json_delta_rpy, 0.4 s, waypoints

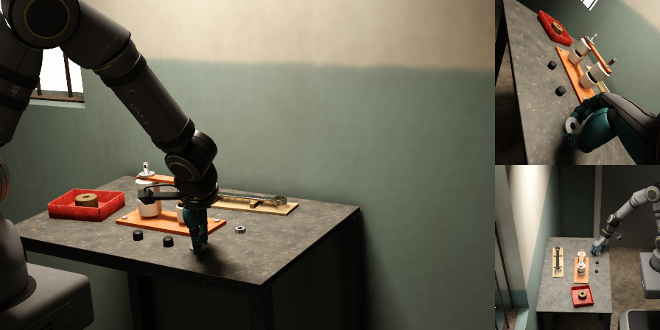R 408 -128 814, 0 0 -100, 87 49 0, 24, tips 13 21 104, 20 58 105, 5 58 105. Base. Camera -609 -860 1319, 82 50 -28, 51 -86 -6

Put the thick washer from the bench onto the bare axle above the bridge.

{"arm": {"position": {"x": 0.1, "y": 0.1, "z": 4.7}, "grip": 0.12, "thumb": {"thumb_x": 1.1, "thumb_y": 6.7, "thumb_z": -1.3}, "index": {"index_x": -0.6, "index_y": -4.3, "index_z": -0.8}, "middle": {"middle_x": 0.0, "middle_y": -2.3, "middle_z": -0.7}}}
